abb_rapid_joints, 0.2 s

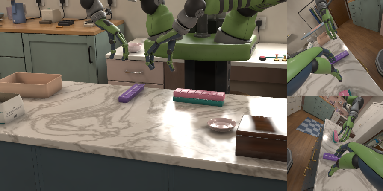R joints 37 27 33 114 7 30 -86, 565 -236 132, 4 3 -100, 36 93 4, 65, tips 19 27 147, 23 107 144, 6 107 144. L joints 25 65 62 87 -47 54 -48, 647 26 121, 0 0 -100, 0 100 0, 63, tips 19 -26 147, 23 -104 144, 6 -104 144. Torso joints 518. Camera 2174 509 540, -89 -34 -31, -35 94 -3
T_ROB_R: MoveAbsJ [37.3,27.5,33.5,113.9,7.2,30.2,-86.4], vmax, fine, tool0;
T_ROB_R: g_MoveTo 65.4;
T_ROB_R: Set_thumb [19.5,26.6,146.6];
T_ROB_R: Set_index [22.9,106.9,144.2];
T_ROB_R: Set_middle [5.9,107.1,144.1];
T_ROB_L: MoveAbsJ [25.2,64.9,61.9,87.1,-47.2,53.9,-47.6], vmax, fine, tool0;
T_ROB_L: g_MoveTo 63.0;
T_ROB_L: Set_thumb [19.0,-26.2,147.0];
T_ROB_L: Set_index [22.7,-104.0,143.9];
T_ROB_L: Set_middle [6.0,-104.3,144.0];
Set_torso [518.1];

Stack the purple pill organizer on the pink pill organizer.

T_ROB_R: MoveAbsJ [43.7,21.2,33.9,120.7,11.1,27.5,-86.8], vmax, fine, tool0;
T_ROB_R: g_MoveTo 65.6;
T_ROB_R: Set_thumb [19.7,26.5,146.3];
T_ROB_R: Set_index [22.9,107.1,144.1];
T_ROB_R: Set_middle [5.8,106.5,144.0];
T_ROB_L: MoveAbsJ [15.6,71.2,58.5,80.6,-50.9,51.0,-43.6], vmax, fine, tool0;
T_ROB_L: Set_thumb [19.1,-25.8,146.9];
T_ROB_L: Set_middle [6.0,-104.5,144.0];
